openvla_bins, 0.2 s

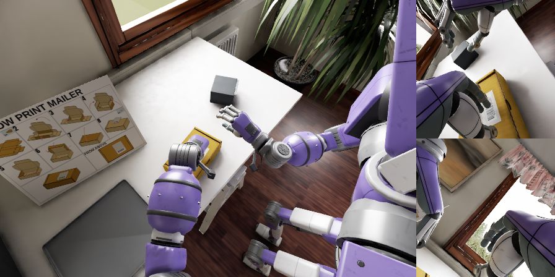R 53 -65 707, -60 -30 74, -41 -68 -61, 31, tips 15 24 125, 21 70 125, 4 70 125, -12 70 122. L -37 67 716, -16 48 86, -38 77 -50, 32, tips 15 -24 125, 21 -72 126, 4 -70 125, -12 -71 121. Base. Camera 1464, 3 -52 -85

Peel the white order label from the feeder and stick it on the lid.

128 128 128 128 128 128 84 128 128 128 128 128 128 128 128 128 128 128 128 117 133 101 128 128 128 85 128 128 128 128 128 128 128 128 128 128 128 128 128 128 128
